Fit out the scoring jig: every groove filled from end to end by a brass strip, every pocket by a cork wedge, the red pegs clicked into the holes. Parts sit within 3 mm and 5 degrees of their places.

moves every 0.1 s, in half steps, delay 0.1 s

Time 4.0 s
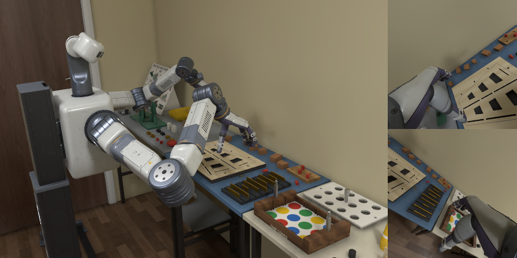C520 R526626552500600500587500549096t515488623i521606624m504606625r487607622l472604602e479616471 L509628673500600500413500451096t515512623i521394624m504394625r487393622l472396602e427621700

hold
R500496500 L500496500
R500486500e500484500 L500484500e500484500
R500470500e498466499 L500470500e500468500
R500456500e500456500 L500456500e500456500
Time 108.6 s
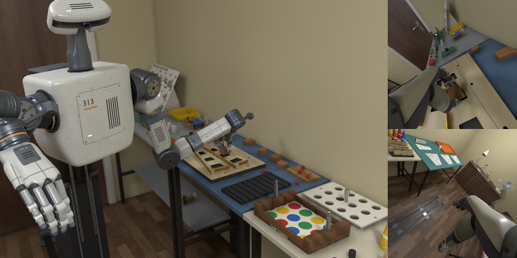C520 R427596407500600500577500436096t515488623i521606624m504606625r487607622l472604602e334586423 L525675665504598517557512419029t515476624i524432625m506432625r490458556l478458551e463656609

L497510501e503506481
L498510499e505506482
L503508499e510504482
L505506498e512502482
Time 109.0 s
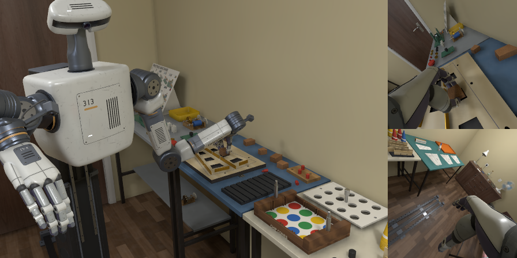C520 R427596407500600500577500436096t515488623i521606624m504606625r487607622l472604602e334586423 L525677665503598518556513418029t515476624i524432625m506432625r490458556l478458551e464657605

L503506499498500492500e507506472
L497508501495500484500
L492510502495500479500
L490512501497500480500
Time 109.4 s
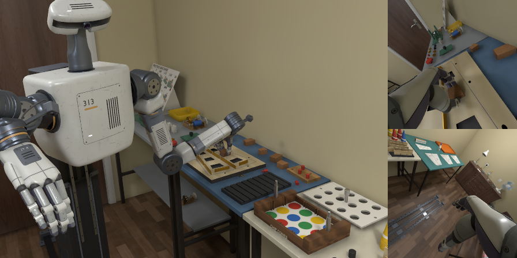C520 R427596407500600500577500436096t515488623i521606624m504606625r487607622l472604602e334586423 L525678665508598516557509418029t515476624i524432625m506432625r490458556l478458551e464658600

L493510501498500487500
L497504501
hold
hold
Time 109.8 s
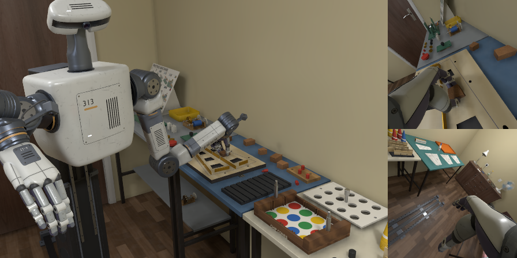C520 R427596407500600500577500436096t515488623i521606624m504606625r487607622l472604602e334586423 L524680665518597514557502418029t515476624i524432625m506432625r490458556l478458551e461659598

Lt500492498i500504499m500504499
Lt500499500i500500501m500501500
Lt500502500i500498500m500498500
Lt500504500i500496500m500495500
Lt500506500i500492499m500491500r500501502l500501501
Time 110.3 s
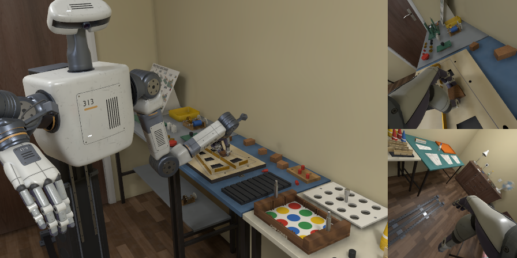C520 R427596407500600500577500436096t515488623i521606624m504606625r487607622l472604602e334586423 L524680665518597515557502418031t515478624i524431626m506431625r490458556l478458551e461659598

Lt500506500m500490500r500503503l501502505
L500500500t500503500i500496500m500491500r500501506l500501503
Lr500501504l501502504
L503484504r500500503l501502503
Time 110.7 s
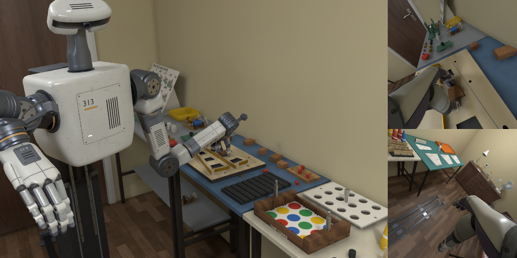C520 R427596407500600500577500436096t515488623i521606624m504606625r487607622l472604602e334586423 L524680665518597515557502418045t515483624i524424625m506423625r490460559l478460554e461659598

L507458508500502500500m500501500r500500502
L525446530502504496500m500503500r500500502l500500502
L554458564504508493500r500500502
L573474591505512491500m500502500r500500502l500500501
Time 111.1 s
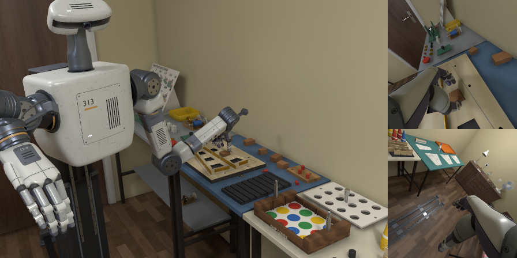C520 R427596407500600500577500436096t515488623i521606624m504606625r487607622l472604602e334586423 L527673668519597515556502417046t515483624i524423625m506421625r490460563l479462557e465658601

L582488600503514490500r500500502l500500502e555462567
L581496602504512489500e550458567
L580504599506512489500e548454561
L570512589506512489500
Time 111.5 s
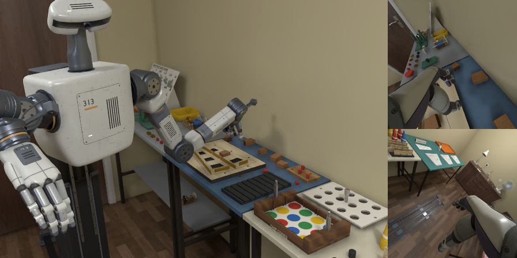C520 R427596408500600500577500436096t515488623i521606624m504606625r487607622l472604602e334586423 L544669688526595515549500413045t515483624i524423625m506423625r490460566l479461559e477650614

L560518574505510491500
L543526551502506492500
L523532529
L508528511501502498500
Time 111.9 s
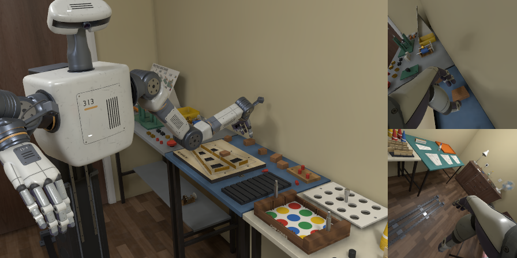C520 R427596408500600500577500436096t515488623i521606624m504606625r487607622l472604602e334586423 L557673703533593515542500409045t515483624i524423625m506423625r490460566l478461560e486642623

L503514504
L500504500
hold
hold
L499508502
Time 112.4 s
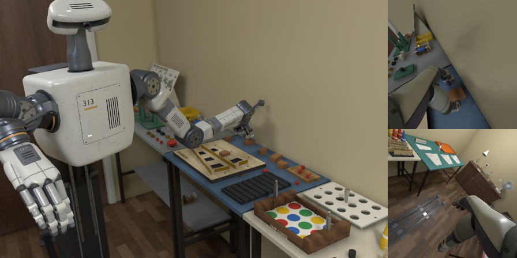C520 R427596407500600500577500436096t515488623i521606624m504606625r487607622l472604602e334586423 L558676705534593515542500409045t515483624i524423625m506423625r490460566l478461560e486641623

L497516501501500498500
L497520501
L500520500
L500518500
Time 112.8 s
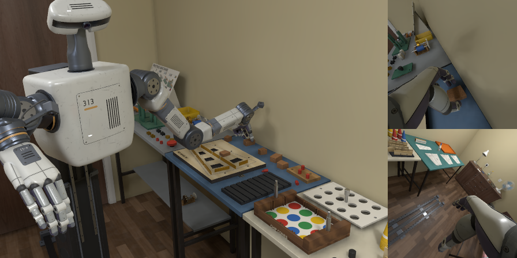C520 R427596407500600500577500436096t515488623i521606624m504606625r487607622l472604602e334586423 L558679705535593515542500409045t515483624i524423625m506423625r490460566l478461560e486642623

L500514500
L500508500
hold
hold
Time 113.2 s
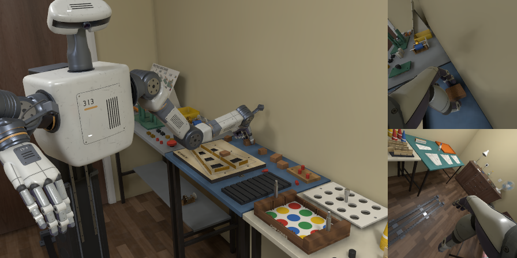C520 R427596407500600500577500436096t515488623i521606624m504606625r487607622l472604602e334586423 L558682705535593516542500409045t515483624i524423625m506423625r490460566l478461560e486642623

Lt500495500i500505500m500504500
hold
Lm500504500
Lt500496500i500505500m500504500
Lt500496500m500504500
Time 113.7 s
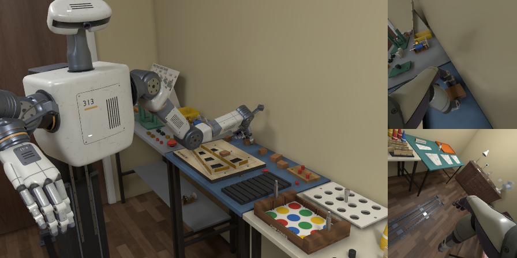C520 R427596407500600500577500436096t515488623i521606624m504606625r487607622l472604602e334586423 L558682705535593516542500409037t515479624i524428625m506426625r490460566l478461560e486642623

Lt500496500i500505500m500504500
Lt500501500i499500500m500504500
Li500499500m500501500
Lt501493498i500503499m500502499l500500499
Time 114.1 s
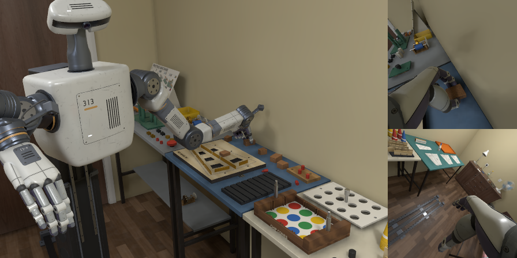C520 R427596407500600500577500436096t515488623i521606624m504606625r487607622l472604602e334586423 L558682705535593516542500409032t515478625i524431626m506430625r490460566l478461560e486642623

Lt501485497i500507499m500504499r500500497l501500497
Lt502481496i499509498m500506498
Lm500507498r500500497
L500496500i499510497m500508497r500500497l501499497
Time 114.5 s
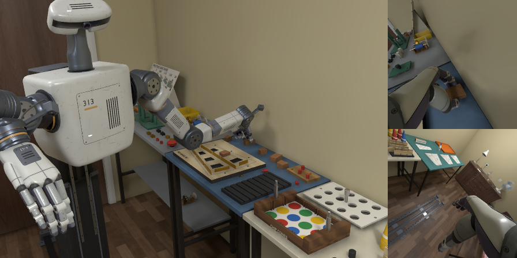C520 R427596407500600500577500436096t515488623i521606624m504606625r487607622l472604602e334586423 L558682705535593516542500409029t515475624i524431625m506431625r490460564l479461557e486642623

L500490500r500500497
L500478500i499510498
L500464500r500500497l500500498
L489452483502500501500
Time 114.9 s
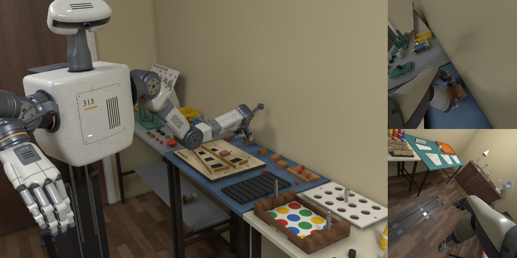C520 R427596407500600500577500436096t515488623i521606624m504606625r487607622l472604602e334586423 L558680705535593515542500409029t515476624i524432625m507431625r490460560l479460555e486642623

L470448451503500504500
L451458420502502505500r500499498l500499498e449544460
L441472404502502505500e436550451
L436484396503500504500t502482496m499508498e435548444
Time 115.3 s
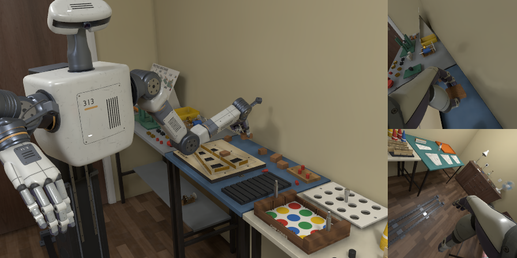C520 R427596408500600500577500436096t515488623i521606624m504606625r487607622l472604602e334586423 L554671698533593517542501409029t515476624i524432626m507431625r491460558l479460553e480647618

L437492394502500505500t500485496m499512496r499499499l500499499e435544439
L436496396503502506500e435536439
L436498396503502506500t498486496m500515495r499498499e434530438
L435500393502500505500e432524437
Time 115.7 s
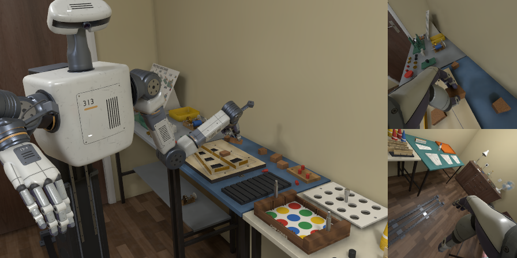C520 R427596407500600500577500436096t515488623i521606624m504606625r487607622l472604602e334586423 L538667674530594519540506409021t517471624i523441624m506429625r490459557l478459551e466657606

L437504394502500505500e432520437
L438508397502500505500e430514436
L439510400502500505500e426508439
L446514411502500505500e425500470
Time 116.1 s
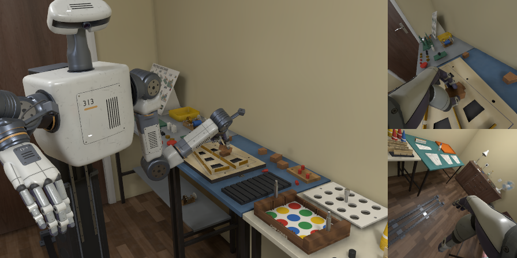C520 R427596407500600500577500436096t515488623i521606624m504606625r487607622l472604602e334586423 L524667652527594521540509409021t516472624i523441624m506429625r490458556l478459551e451661592

L457520428502502505500e428494506
L472528452t497486496i500499500r500499500e443490525
L487534479e462490532
L495530493e478492527
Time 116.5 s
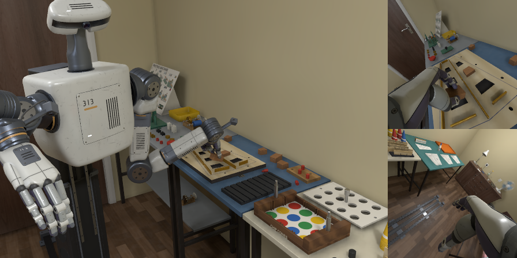C520 R427596407500600500577500436096t515488623i521606624m504606625r487607622l472604602e334586423 L515671637524594522539512409021t516472624i523441623m506429625r490458556l478459551e436660591

Lt498487497i500502500m500514496e492496514
L500504500
hold
Lt499485495
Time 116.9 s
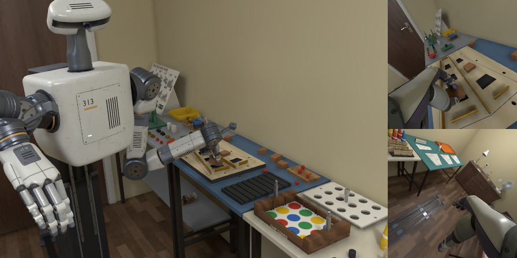C520 R427596407500600500577500436096t515488623i521606624m504606625r487607622l472604602e334586423 L514674636524594522539511409022t515473624i523441624m506430626r490457556l478459551e433659595

L501504498504502497500e489496508
L500502496513506489500e467488523
L498502495522510480500e445478541
L497500494530514475500e435466555
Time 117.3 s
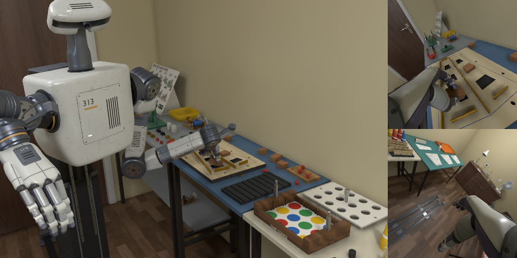C520 R427596407500600500577500436096t515488623i521606624m504606625r487607622l472604602e334586423 L514674636528593526538514409022t515473624i523442624m506430626r490457556l478459551e430658597

L498500492529516477500e443462562
L497500494522514480500e459470548
L497500496514508487500
hold
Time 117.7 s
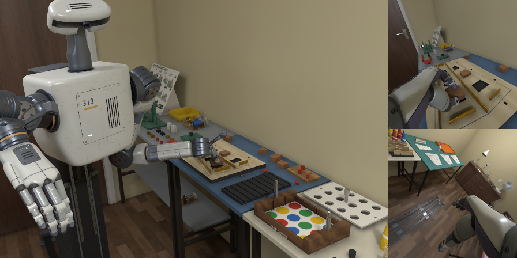C520 R427596408500600500577500436096t515488623i521606624m504606625r487607622l472604602e334586423 L514674635545580539532526409021t515472624i523442623m506429626r490457556l478459551e419651608

L501500498t499486497m500513495
hold
hold
L500506500502500496500e500496509
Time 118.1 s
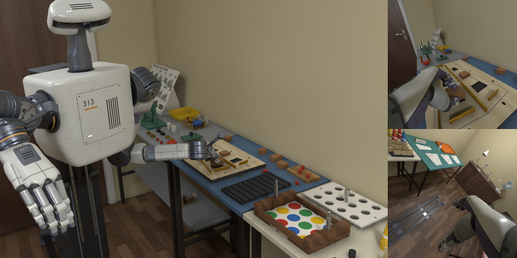C520 R427596407500600500577500436096t515488623i521606624m504606625r487607622l472604602e334586423 L514674634548578541532528409022t515473624i523442623m507430626r490457556l478459551e418651609

L498510499506498494500e499494513
L498510499505498496500e502494517
L500510500e506494517
L504508500e508498511
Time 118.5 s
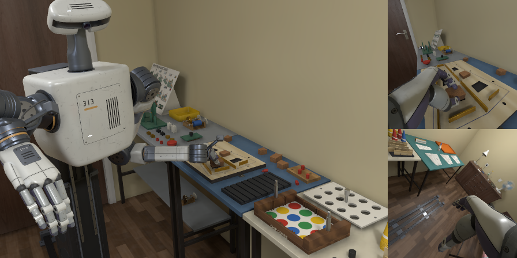C520 R427596407500600500577500436096t515488623i521606624m504606625r487607622l472604602e334586423 L514675634550576543533529410022t515473624i523442623m507430626r490457556l478459551e418650611

L505506498
L502506501497500494500
L496508503492500486500e487488516
L494512503488500484500e486478533
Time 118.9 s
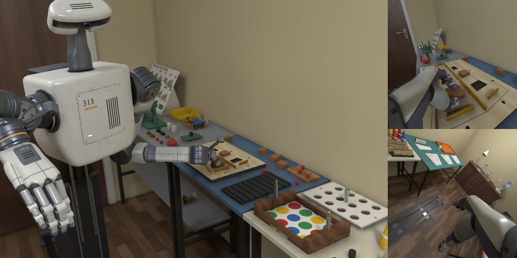C520 R427596407500600500577500436096t515488623i521606624m504606625r487607622l472604602e334586423 L515677634551575542534528410022t514473624i523442623m507430626r490457556l478459551e419649612

L494514506490500485500e490476535
L496510503e492484523
L497504501497500496500e497494510
Le499500502
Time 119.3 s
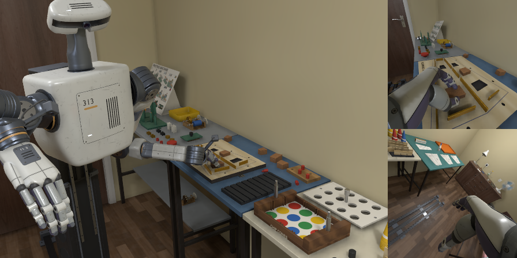C520 R427596408500600500577500436096t515488623i521606624m504606625r487607622l472604602e334586423 L514679635558572538536519409022t515473624i523442623m507430626r490457556l478459551e416645618

Lt499486496m499514495
Lt499489497m499511496
Lt500496499m500504499
Lt500501500i500499500m500499500
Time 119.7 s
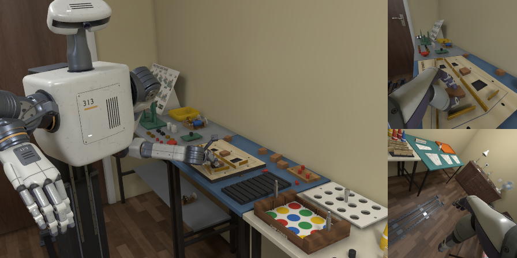C520 R427596407500600500577500436096t515488623i521606624m504606625r487607622l472604602e334586423 L514679635559572537536518408021t515472624i523442624m506429626r490457556l478459551e416645618

Lt500503500i500496500m501497500
Lt499505500i500494500m500495500
Lt499512499i501482501m500490499r500502503l500500503
Lt500509500i500480502m500493500r500503504l500501503
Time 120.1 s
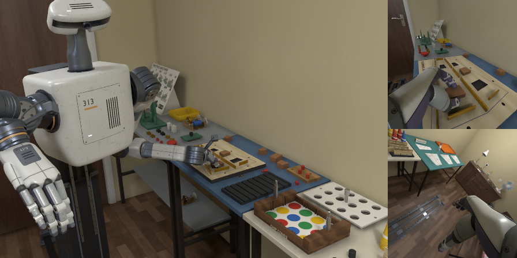C520 R427596407500600500577500436096t515488623i521606624m504606625r487607622l472604602e334586423 L513679635558572537536518408030t515477624i523438623m507425626r490457556l478459551e416645618

Li500486501m500499499r500502507l501502506
Li500496501m500503500l500501504
Lt499502500i500502500r500500504l500500503
L502496501r500500502l500500502
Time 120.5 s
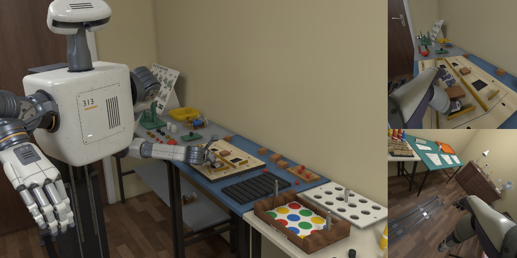C520 R427596407500600500577500436096t515488623i521606624m504606625r487607622l472604602e334586423 L513679635558572537536518409046t516483624i524421625m507422625r490460563l478460557e416645618

L502476508499504502500r500500502
L505458523497508505500r500500502
L512458561492520514500t500499500l501500501e492456564
L521470598488532521500e491424595
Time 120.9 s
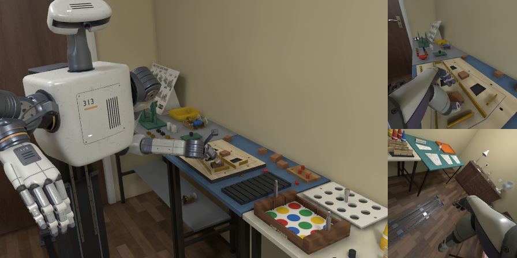C520 R427596407500600500577500436096t515488623i521606624m504606625r487607622l472604602e334586423 L514674638558575533532517407046t515485624i523423625m507423625r490460566l478460558e416643621

L527478620488538525500e492404605
L528484623489540528500l500501501e495422575
L529490621491540529500e502456542
L527492620492540530500e515478527
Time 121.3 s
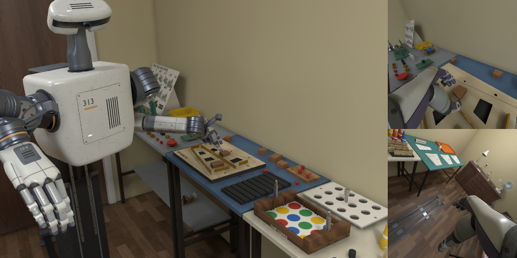C520 R427596408500600500577500436096t515488623i521606624m504606625r487607622l472604602e334586423 L520670663548587511501512401046t515484624i523423625m507423625r490460566l479461559e414627640

L529494621497542530500e531486526
L529498621500542530500e547492531
L529502621501542530500e563498530
L530506619504542530500e576500528
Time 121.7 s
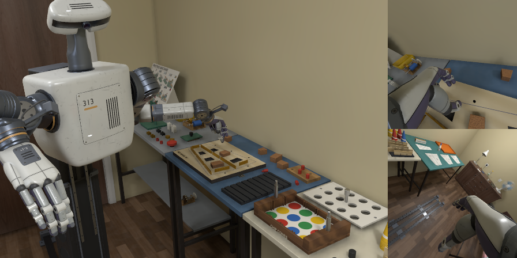C520 R427596407500600500577500436096t515488623i521606624m504606625r487607622l472604602e334586423 L526669687529596497469507405045t515484624i523423625m507423625r490460566l479461560e421623646

L529510617509542530500e586500527
L526514610510540528500e592500524
L520518591510534524500e584496517
L517522569508526518500e567488514
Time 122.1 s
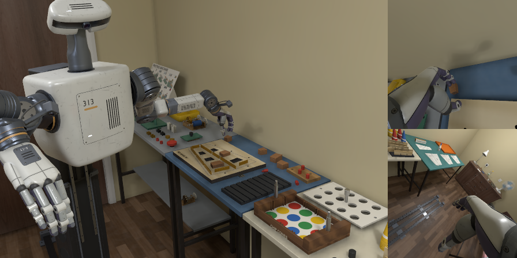C520 R427596407500600500577500436096t515488623i521606624m504606625r487607622l472604602e334586423 L532671711507600497441502419045t515484624i523423625m507423625r490460566l479461560e439622652

L509530542506516510500e543490510
L503532520503506506500e524500502
L499522506
L499508502502500501500
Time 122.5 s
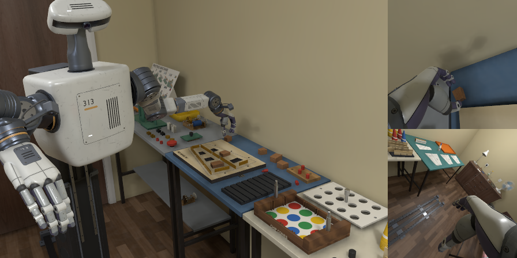C520 R427596408500600500577500436096t515488623i521606624m504606625r487607622l472604602e334586423 L533675719500600499433500426045t515484624i523423625m507423625r490460566l479461560e449620655

hold
hold
hold
L498508499
L496516500
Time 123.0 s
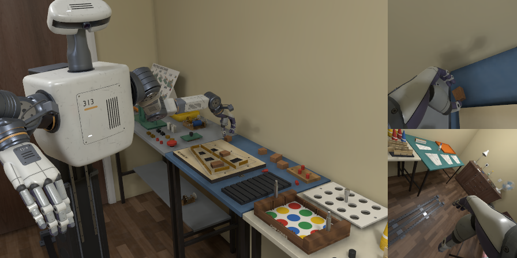C520 R427596407500600500577500436096t515488623i521606624m504606625r487607622l472604602e334586423 L533676719500600500433500426045t515484624i523423625m507423625r490460566l479461560e449621654

L497520501
L499520502
L500516500
L500514500
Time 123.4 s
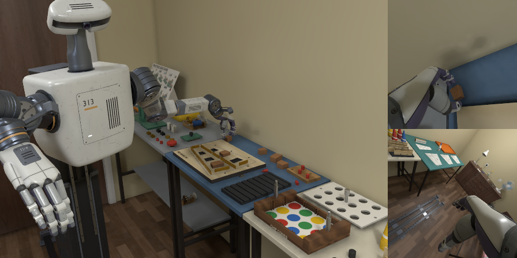C520 R427596407500600500577500436096t515488623i521606624m504606625r487607622l472604602e334586423 L533680719500600500433500426045t515484624i523423625m507423625r490460566l479461560e450622654

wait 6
L497502501
hold
Lt499502501
hold
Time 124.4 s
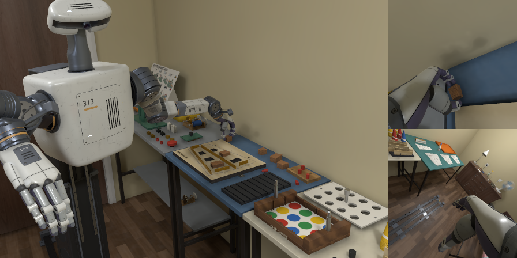C520 R427596407500600500577500436096t515488623i521606624m504606625r487607622l472604602e334586423 L533682719500600500433500425044t516482624i523423625m507423625r490460566l479461560e450622653

Lt499496500i500504500m500505500
L500502500t499495500
Lt499495500i500504500m500505500
Lt500495500i500504500m500505500
Lt500495500i500504500m500505500
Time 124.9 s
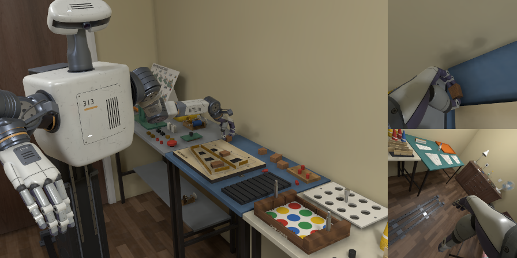C520 R427596407500600500577500436096t515488623i521606624m504606625r487607622l472604602e334586423 L532682720500600500433500425034t515477625i523428625m507428625r490460566l479461560e450622653

Lt500495500i500504500m500505500
Lt500498499i500499500m500501499
Lt501492498i500502500m499503499r500500499l500500499
Lt501485496i499505499m499506498r500500497l501500497
Lt501482495i499509498m499509497
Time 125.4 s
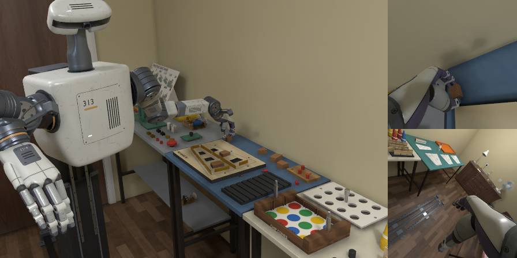C520 R427596407500600500577500436096t515488623i521606624m504606625r487607622l472604602e334586423 L533682719500600500433500426031t515476625i524429625m507430625r490460566l478461560e450623653

L500498500r500500497l501499497
L500492500m500510497r500500497l501499497
L500484500
L500470500r500500497l500500498
